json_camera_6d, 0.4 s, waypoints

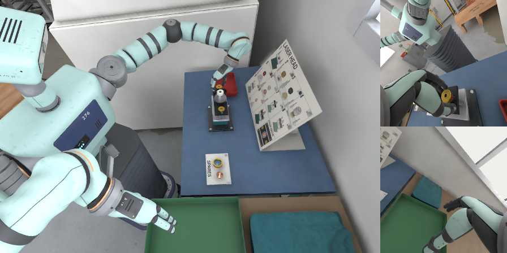R -82 195 427, 11 57 82, 91 28 -32, 81, tips 13 -10 103, 18 89 104, 3 90 105. L 134 -186 900, 11 57 81, 82 -52 25, 35, tips 12 -15 104, 18 -63 106, 3 -62 105. Base. Camera 801, -11 -57 -82
{"right": {"position": [-0.082, 0.195, 0.427], "rotation": [0.406, -0.775, 0.485, 0.907, 0.278, -0.315], "gripper": 0.081, "thumb": [0.013, -0.010, 0.103], "index": [0.018, 0.089, 0.104], "middle": [0.003, 0.090, 0.105]}, "left": {"position": [0.134, -0.186, 0.900], "rotation": [-0.562, -0.637, 0.527, 0.819, -0.516, 0.250], "gripper": 0.035, "thumb": [0.012, -0.015, 0.104], "index": [0.018, -0.063, 0.106], "middle": [0.003, -0.062, 0.105]}, "base": [0.000, 0.000, 0.000]}

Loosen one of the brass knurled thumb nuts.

{"right": {"position": [-0.083, 0.195, 0.427], "rotation": [0.406, -0.775, 0.484, 0.907, 0.279, -0.315], "gripper": 0.081, "thumb": [0.013, -0.010, 0.103], "index": [0.018, 0.089, 0.104], "middle": [0.003, 0.090, 0.105]}, "left": {"position": [0.134, -0.184, 0.899], "rotation": [0.285, -0.805, 0.520, 0.952, 0.178, -0.247], "gripper": 0.035, "thumb": [0.013, -0.015, 0.105], "index": [0.018, -0.064, 0.106], "middle": [0.003, -0.062, 0.105]}, "base": [0.000, 0.000, 0.000]}
